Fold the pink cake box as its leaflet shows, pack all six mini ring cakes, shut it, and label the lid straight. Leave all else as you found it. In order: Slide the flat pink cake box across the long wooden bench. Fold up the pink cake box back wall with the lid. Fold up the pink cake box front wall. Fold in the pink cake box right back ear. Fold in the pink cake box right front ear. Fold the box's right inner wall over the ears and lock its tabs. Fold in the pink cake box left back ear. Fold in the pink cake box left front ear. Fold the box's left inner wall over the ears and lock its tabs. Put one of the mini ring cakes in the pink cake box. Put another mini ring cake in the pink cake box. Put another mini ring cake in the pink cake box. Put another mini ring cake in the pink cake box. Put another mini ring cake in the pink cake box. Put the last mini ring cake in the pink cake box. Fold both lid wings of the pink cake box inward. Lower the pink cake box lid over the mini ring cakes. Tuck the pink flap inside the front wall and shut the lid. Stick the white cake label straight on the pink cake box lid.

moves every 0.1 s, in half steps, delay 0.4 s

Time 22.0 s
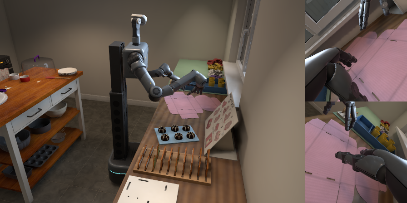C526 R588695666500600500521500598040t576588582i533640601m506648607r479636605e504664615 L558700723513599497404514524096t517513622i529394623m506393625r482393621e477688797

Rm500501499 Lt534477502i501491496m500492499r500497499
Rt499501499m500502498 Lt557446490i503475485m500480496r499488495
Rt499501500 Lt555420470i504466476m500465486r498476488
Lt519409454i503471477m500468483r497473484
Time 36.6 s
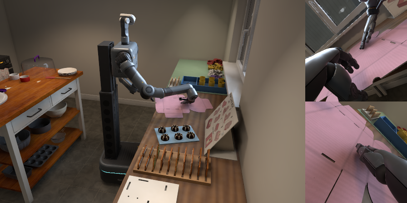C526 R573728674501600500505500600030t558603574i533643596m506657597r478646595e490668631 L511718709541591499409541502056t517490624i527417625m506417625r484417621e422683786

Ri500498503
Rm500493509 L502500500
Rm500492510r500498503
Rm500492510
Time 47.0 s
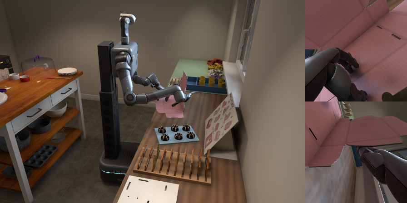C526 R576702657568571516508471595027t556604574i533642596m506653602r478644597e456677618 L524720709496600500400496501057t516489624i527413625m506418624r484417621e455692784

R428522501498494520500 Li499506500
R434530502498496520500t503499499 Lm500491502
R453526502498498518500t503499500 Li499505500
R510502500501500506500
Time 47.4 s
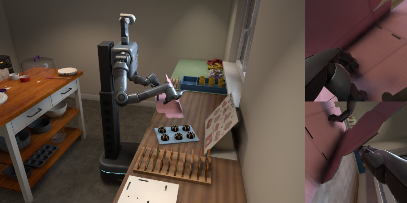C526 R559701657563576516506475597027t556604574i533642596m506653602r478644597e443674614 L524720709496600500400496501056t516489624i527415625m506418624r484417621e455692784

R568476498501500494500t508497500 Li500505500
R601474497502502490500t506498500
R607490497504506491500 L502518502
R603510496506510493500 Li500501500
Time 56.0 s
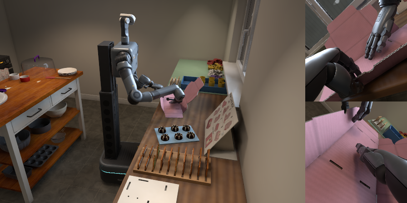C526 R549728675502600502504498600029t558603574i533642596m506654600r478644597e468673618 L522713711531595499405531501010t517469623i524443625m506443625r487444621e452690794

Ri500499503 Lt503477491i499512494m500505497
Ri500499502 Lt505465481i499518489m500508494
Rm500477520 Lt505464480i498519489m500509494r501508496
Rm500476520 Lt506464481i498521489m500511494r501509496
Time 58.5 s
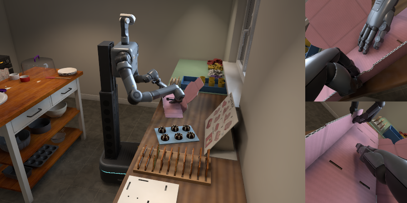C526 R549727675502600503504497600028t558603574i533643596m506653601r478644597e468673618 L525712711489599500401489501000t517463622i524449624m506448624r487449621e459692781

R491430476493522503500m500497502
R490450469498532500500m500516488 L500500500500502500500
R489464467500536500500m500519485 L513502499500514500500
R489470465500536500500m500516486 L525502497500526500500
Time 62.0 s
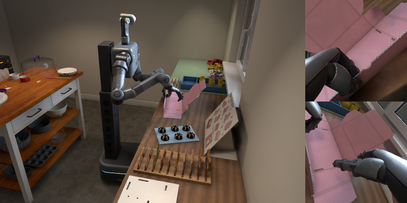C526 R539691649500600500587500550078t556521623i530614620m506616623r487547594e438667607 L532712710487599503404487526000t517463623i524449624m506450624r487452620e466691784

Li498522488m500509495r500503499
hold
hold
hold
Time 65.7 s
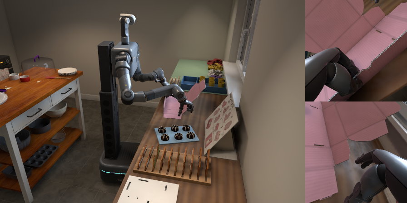C526 R563713637499600500580501559096t517487622i529607623m506607624r487540567e456670611 L532713710488599503404487526000t517463623i524449624m506450624r487452620e466691784

R448502558
R469502567i500499500
R486502573
R508502575
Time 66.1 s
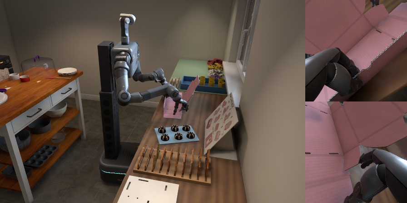C526 R551714647500600500581500559096t517487622i529607623m506607624r487540567e445672612 L532713710488599503404487526000t517463623i524449624m506450624r487452620e466691784

R519496563
R491474523i500501500e499504506
R451450479m500501500e455484482
R430436473e438476472
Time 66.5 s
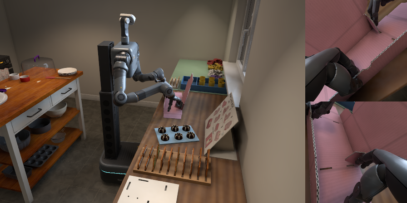C526 R544714662500600500581500559096t517487622i529604624m506607624r487540567e444676616 L532713710488599503404487526000t517463623i524449624m506450624r487452620e466692784

R430442491
R444492514
R463546529
R500564527
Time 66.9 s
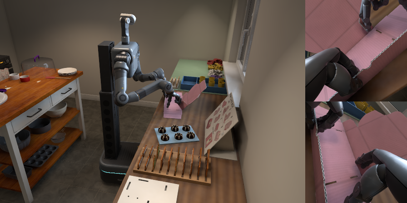C526 R539706665500600500581500559096t517487622i529606623m506607624r487540567e438674614 L533713710487599503404487526000t517463623i524449624m506450624r487452620e466692784

R537556518
R566534518
R576514525
R573504542
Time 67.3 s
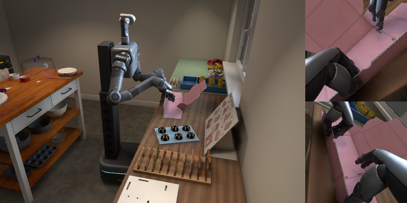C526 R528706667500600500581500559096t517487622i529606623m506607624r487540567e431674615 L532713710488599503404487526000t517463623i524449624m506450624r487452620e466692784

R559502558
R534500569t500502501
R510500576
R483500568t500502501
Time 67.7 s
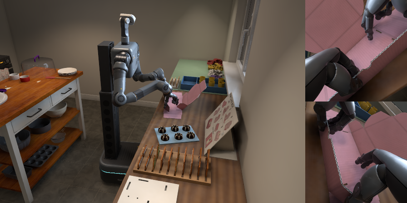C526 R542714674499600500581501559096t517485621i529606623m506607624r487540567e447680620 L533713710488599503404487526000t517462623i524449624m506450624r487452620e466692784

R468500552
R476500527
R495498503
R518488465e502494490
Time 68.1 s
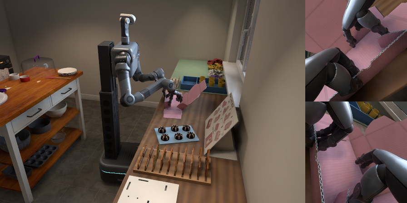C526 R547714689500600500580500559096t517487622i529606623m506607624r487540567e455683628 L533713710488599503404487526000t517463623i524449624m506450624r487452620e466692784

R533472433
R521456421t501499499
R499446422
R481440428
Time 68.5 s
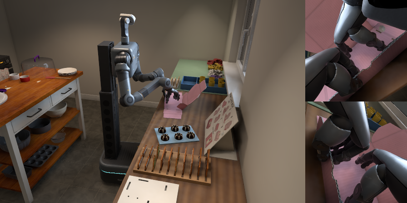C526 R544713693500600500580500559096t516489622i529606623m506607624r487540567e453684628 L532713710488599503404487526000t517463623i524449624m506450624r487452620e466692784

R473440437t500499500
R482464461t500499500
hold
R502500498
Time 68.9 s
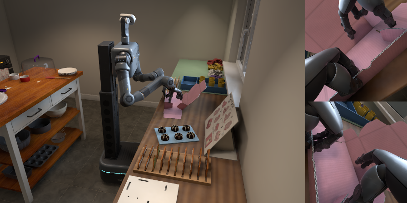C526 R546703677500600500580500559096t517488622i529606623m506607624r487540567e451679620 L533713710488599503404487526000t517463623i524449624m506450624r487452620e466692784

hold
hold
hold
R502502498
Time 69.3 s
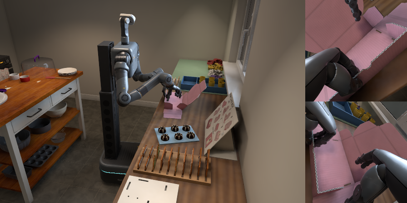C526 R543696670500600500580500559096t517487622i529606623m506607624r487540567e449677617 L532713710488599503404487526000t517463623i524449624m506450624r487452620e466692784

R505502497
hold
Lt504464480i498523487m500508495r500502499
hold
hold
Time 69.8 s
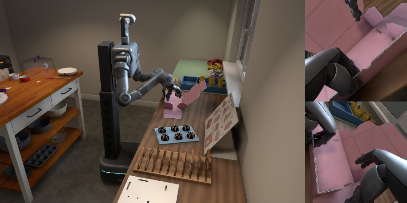C526 R543696670500600500581500559096t517487622i529606623m506607624r487540567e449677617 L533713710488599503404487526000t517463623i524449624m506450624r487452620e466692784

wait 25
R494508480507488495500t500512502i499490501m500495500
R488514463515476489500t500518502i499485501m500489500
R485514454517472487500i499485501m500488500
R485514454515472487500t500506500i499494500m500488500 L500510500502502502500
R487514456515472487500t500502500i500498500m500499500 L504498499503502507500
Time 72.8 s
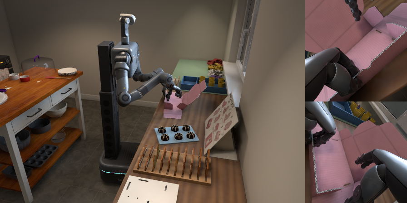C526 R543697669500600501580499560096t517487622i529606623m506607624r487540567e447676616 L532713710488599503404487525000t517463622i524449624m506450623r487452620e466692784

R487516456517472487500t500509500i500494500m500496500r500500499 L511484498502500511500
R487514456517472487500t500502500i500498500r500500499 L515472497501500513500e542494487
R485514456517470487500m500495500r500500501 L515468497501500513500e554488495
R487514456517470487500m500496500r500500501 L515466499502500511500t506464481m500508496r500502499e549490490
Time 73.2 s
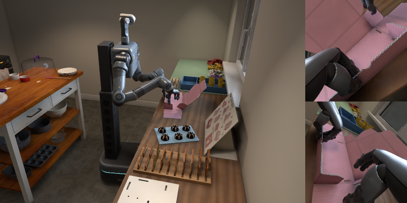C526 R540700660509599513565484575071t517504624i528590625m506593624r487540567e437672612 L532712710487599504404486526000t517462622i524449624m506450623r487452620e467692783

R487514458517472487500 L513470499502502511500e541490489
R487514458515472487500 L508482500e528492494
R487516458515472487500 L504494501502500502500
R489522459517472487500
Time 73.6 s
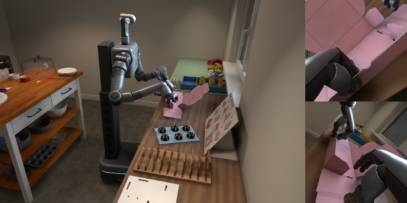C526 R537703651514595529545468583066t517507624i527588625m506590624r487540567e435671611 L535707710478597504406478525000t517462622i524449624m506450624r487452620e477690781

R494530464515474489500
R501544484508484493500
R510550508502494498500
R513534525500498500500
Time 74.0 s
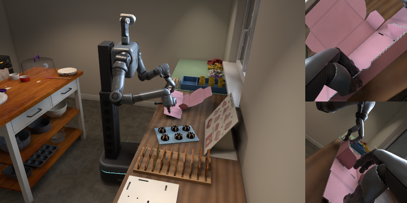C526 R535706642516589544523454586066t517506624i527588625m506588624r487540567e439672612 L537703710474596506407474526000t517462623i524449624m506449624r487451620e480689780

R513510534 L498502500
R507498526 L494514501499500496500
R503496513 L487528501498500491500
R501494506 L485534503498500489500
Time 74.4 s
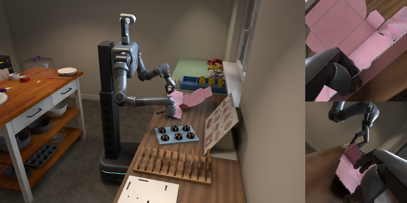C526 R536715640515585551512448584066t517506624i527588625m506588624r487540567e445675614 L537703710474596506407474526000t517462623i524449624m506449624r487451620e480689780

R501492506 L485534503498500489500
R501492504 L485534503498500489500
R501488506t499502500 L485532501498500491500
R501468515 L491520502499500496500
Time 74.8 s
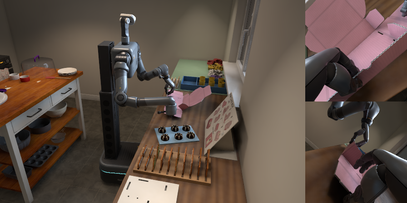C526 R537715644515585550512448585067t517505623i527588625m506588624r487540567e445675615 L535707710479598505406478526000t517462623i524449624m506449624r487451620e476690784

R505446526 L494514501
R509438535
R509442545498500502500
R506456559489500504500t501503501
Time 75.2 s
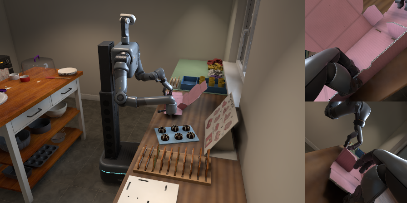C526 R537712646515585550512448585067t517504623i527588625m506588624r487540567e445675615 L533713710487599503404486526000t517462623i524449624m506450624r487452620e471690788

R505472571480498506500
R504486575483498504500
R502496574491500502500
R500496574498500502500t501503500
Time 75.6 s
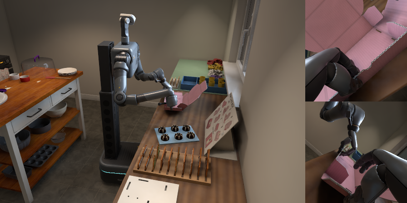C526 R538700653515586549512449585067t516504623i527588625m506588624r487540567e444674614 L533713710487599503404487526000t517463623i524449624m506450624r487452620e471690788

R500490574
R507484573t501503500
R509478561
R500474510
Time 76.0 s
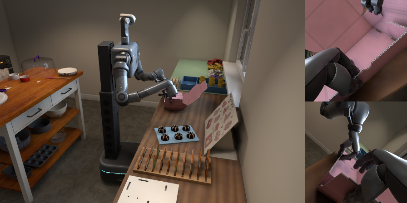C526 R538696670512591539513460591067t516505624i527588625m506588624r487540567e447674614 L532713710487599503404487526000t517463623i524449624m506450624r487452620e471690788

R490474459t501509500
R487492430
R488508422t501505500
R489518420
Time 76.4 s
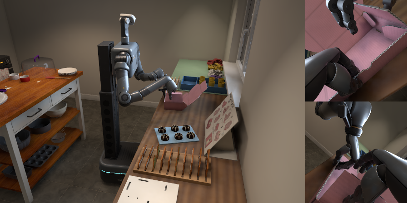C526 R539692683511592539513460591071t517501623i527588625m506588624r487540567e451675615 L532713710487599503404487526000t517463623i524449624m506450624r487452620e471690788

R490518422t500502500i500497500m500497500
R492512416500500500500t499500500i499495500m500492500 Lt505464480r500501500
R493506408t499499500i499495500m500494500
R494502405500502498500i499495500m500495500
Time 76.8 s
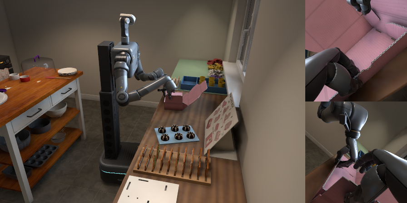C526 R536691668512591539513460591063t518509624i527588625m506588624r487540567e445673612 L532713710487599503404487526000t517463623i524449624m506450624r487452620e471690788

R494502405i500495500m500496500
R499520412t500501500i500499500m500499500
R504540425500500500500t500512499i500495500m500495499r500500498
R507556460t500502500i500498500m500498500r500500499
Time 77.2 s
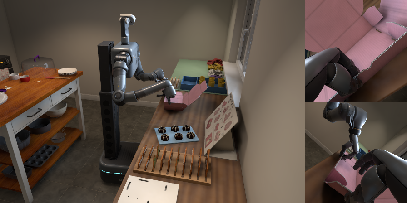C526 R534693652512591539513459590057t517510624i527584625m506583624r487540567e442670610 L532713710487599503404487526000t517463623i524449624m506450624r487452620e471690788

R505564497t500504500
R504542509t501513498i499493499m500494499r500500499
R503514505t500502500i500499500m500501500r500500501
Ri500501500m500501500
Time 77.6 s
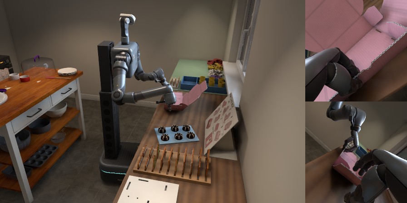C526 R534699632514591540513459590048t517514623i526579625m506578624r487540566e442669608 L532713710487599503404487526000t517463623i524449624m506450624r487452620e471690788

hold
hold
hold
R502494529503500505500t500499500
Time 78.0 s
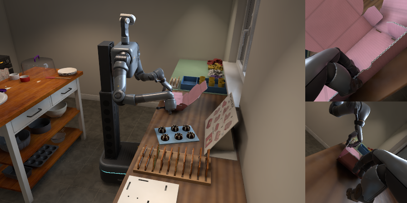C526 R534706633514591539513459590038t517521623i526575624m506576624r487540566e443670610 L532713710487599503404487526000t517463623i524449624m506450624r487452620e471690788

R504486558507500508500
R503484570508502508500
R501484570509506506500
R494488566507518504500
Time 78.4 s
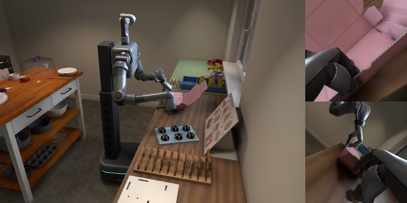C526 R534706635513591540514458590045t517516623i526578624m506578624r487540567e443671610 L532713710487599503404487526000t517463623i524449624m506450624r487452620e471690788

R487492561506528499500m500501501
R485494552505532497500
R486498544505534497500e431506526
R488502536504534499500
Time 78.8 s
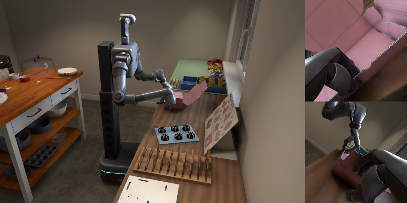C526 R534702651511589544521454586045t517516623i526578624m506578624r487540567e439674613 L533713710487599503404487526000t517463623i524449624m506450624r487452620e471690788

R487504532504534499500
R487506530503534497500
R489506530503534497500m500500499
R489508530503534497500
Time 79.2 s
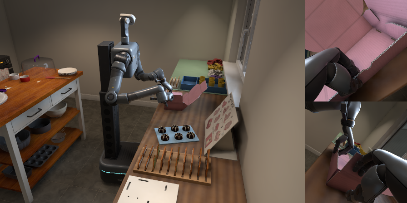C526 R531701661524587543542451576046t517516623i526577624m506578625r487540567e424676619 L532713710487599503404487526000t517463623i524449624m506450624r487452620e471690788

R489508530503532497500i500504501
R489510530502532498500
R491510531503532497500i501506501
R493512531503532495500i501507501
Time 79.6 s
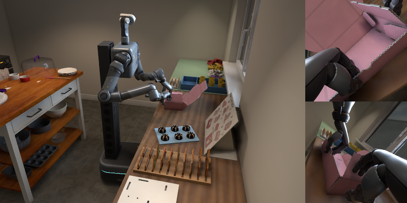C526 R529702666537585537559448561044t517516623i526574624m506578624r487540567e411676628 L532713710487599503404487526000t517463623i524449624m506450624r487452620e471690788

R495514532504532493500
R503520531505528489500
R510522529505520485500 Lt504472487i498518490m500505497
R510518519504510491500 Lt501490497i500506497m500502499r500501500
